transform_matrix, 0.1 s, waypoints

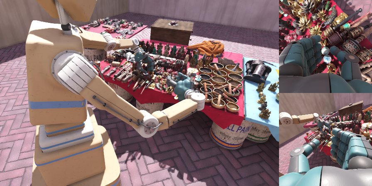R 696 5 650, 11 99 -7, 94 -12 -33, 42, tips 0 -36 180, 43 32 183, 14 32 183, -14 32 183, -43 32 183. L 735 455 498, 32 -53 -79, -95 -15 -28, 29, tips 0 29 180, 43 -26 184, 14 -26 184, -14 -26 184, -43 -26 184. Camera 80 -767 1207, 35 74 -57, 91 -41 4
right matrix: 0.334 0.936 0.107 0.696 0.031 -0.125 0.992 0.005 0.942 -0.328 -0.071 0.650; gripper: 0.042; thumb: 0.000 -0.036 0.180; index: 0.043 0.032 0.183; middle: 0.014 0.032 0.183; ring: -0.014 0.032 0.183; little: -0.043 0.032 0.183
left matrix: -0.029 -0.946 0.322 0.735 -0.836 -0.154 -0.527 0.455 0.548 -0.284 -0.787 0.498; gripper: 0.029; thumb: 0.000 0.029 0.180; index: 0.043 -0.026 0.184; middle: 0.014 -0.026 0.184; ring: -0.014 -0.026 0.184; little: -0.043 -0.026 0.184

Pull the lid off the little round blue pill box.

right matrix: 0.330 0.938 0.108 0.696 0.030 -0.125 0.992 0.006 0.944 -0.324 -0.069 0.650; thumb: 0.000 -0.035 0.180
left matrix: -0.027 -0.937 0.347 0.737 -0.843 -0.165 -0.511 0.457 0.537 -0.307 -0.786 0.496; thumb: 0.000 0.028 0.180; index: 0.043 -0.025 0.184; middle: 0.014 -0.025 0.184; ring: -0.014 -0.025 0.184; little: -0.043 -0.025 0.184
